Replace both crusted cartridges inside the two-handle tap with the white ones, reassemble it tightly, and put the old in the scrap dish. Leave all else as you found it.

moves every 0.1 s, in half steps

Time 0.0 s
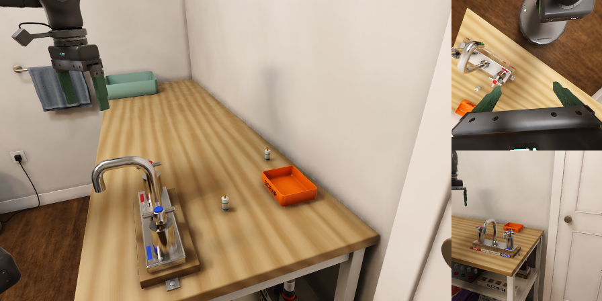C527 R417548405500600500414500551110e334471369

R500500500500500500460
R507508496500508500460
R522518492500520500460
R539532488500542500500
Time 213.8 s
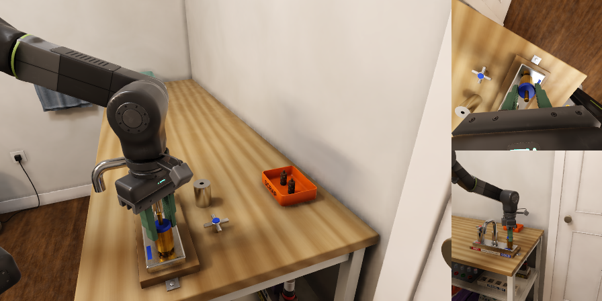C527 R465593351500600501434501425034e385488365

R497502500500600503500
R497502500500610503500
R496502498500612503500
R496502498500612503500
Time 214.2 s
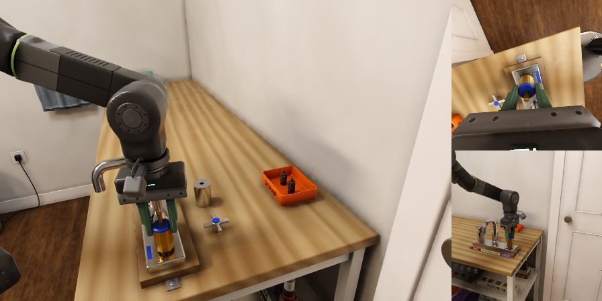C527 R465593351501600501400501497034e385488365

R496502498500614503500
R494502499500614503500
R494502499500612503500
R494502499503612503500
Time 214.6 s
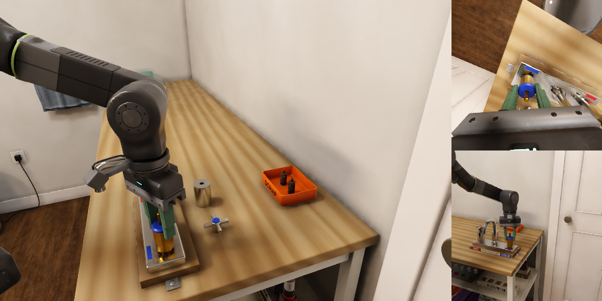C527 R465593351501600500431501572034e385488365

R494502499503614503500
R494502499503614503500
R494500499503614503500
R494500499503612503500
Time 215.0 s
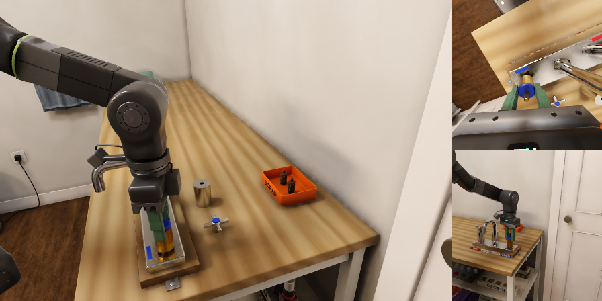C527 R465593351500600499508501600034e385488365

R496500501504612502500
R496500501503614500500
R496500501503614500500
R496500501503612500500
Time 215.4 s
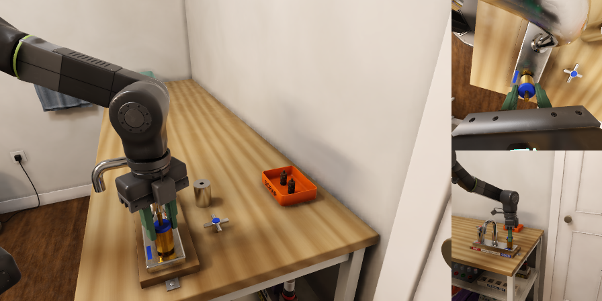C527 R465593351500600499580501560034e386488365

R496500501503612500500
R496500501503614500500
R496500501502614499500
R496500501500614500500
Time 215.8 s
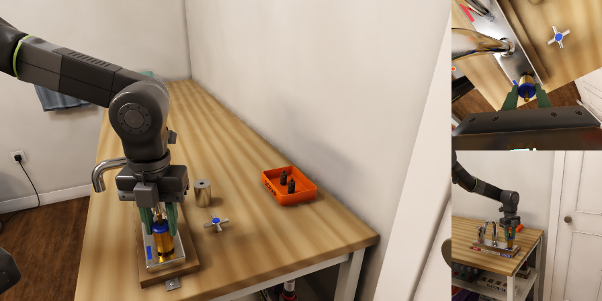C527 R465593351499600500598501480034e386488365

R496500501500606500510
R496500501500566500509
R496500501500524500500
hold
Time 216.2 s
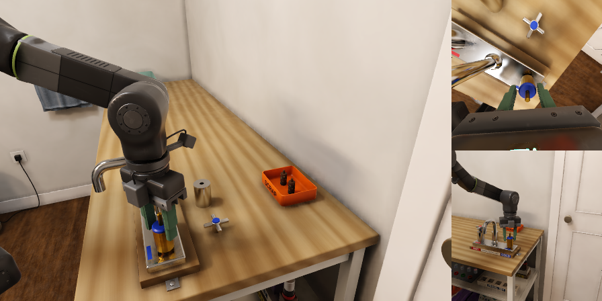C527 R464593351499600500583501444044e386488365

hold
hold
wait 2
R500500500502452499500
R500500500502406499500
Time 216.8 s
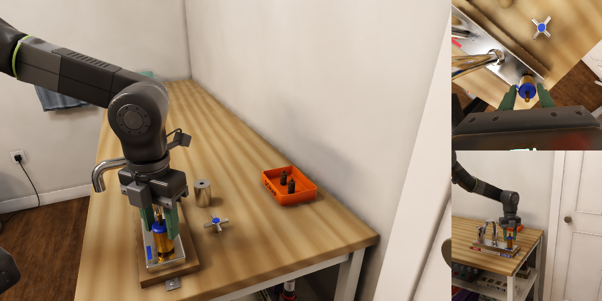C527 R465594351500600501594501465043e386488365

R497498500499390498500
R497498500499388498500
R498498501500388500500
R500500500500388500500
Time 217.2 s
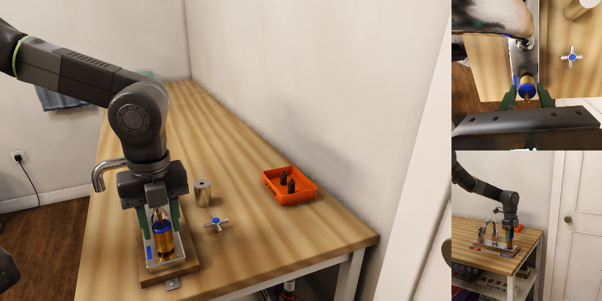C527 R465594351500600500588500547043e386488365

R497500500500388500500
R497500500500388500500
R498498501502386499500
R498498501502386499500
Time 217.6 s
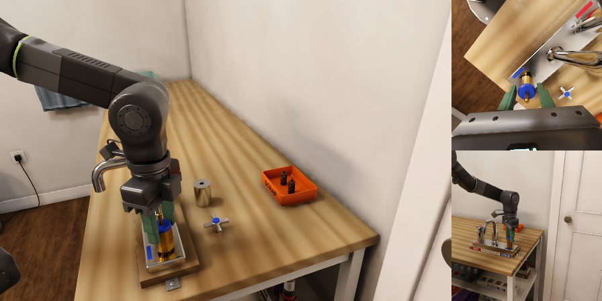C527 R465594351500600501523499597043e386488365

R497498500499388498500
R499500498499388498500
R500500500500388500500
R498498501500388500500
